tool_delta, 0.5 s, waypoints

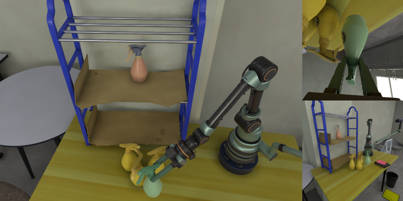R 4 801 437, -75 57 -34, 36 -7 -93, 29. Camera 982, 0 69 72, 100 0 0

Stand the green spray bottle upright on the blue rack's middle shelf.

R435505417500499542497
